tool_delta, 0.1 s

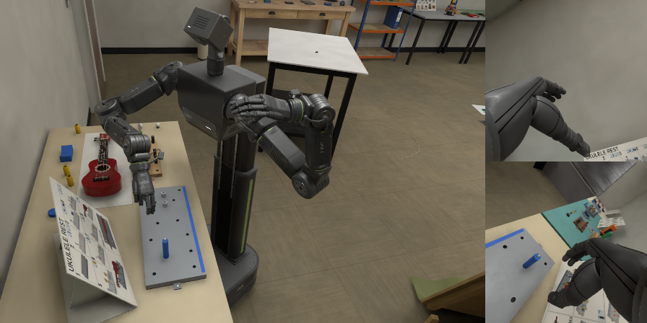R -241 805 835, -4 100 -6, 41 -4 -91, 55, tips 13 5 104, 20 73 105, 5 73 105, -8 34 54, -18 33 48. L 38 412 777, -85 53 3, 49 75 45, 81, tips 13 10 103, 18 -89 104, 3 -90 105, -11 -90 102, -24 -88 86. Base. Camera 1844, 5 58 81, 100 -9 0

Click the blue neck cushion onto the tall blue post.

R466446480502501511499t500500500i500500500m500500500r500500501l500500500 L500500500500500500500
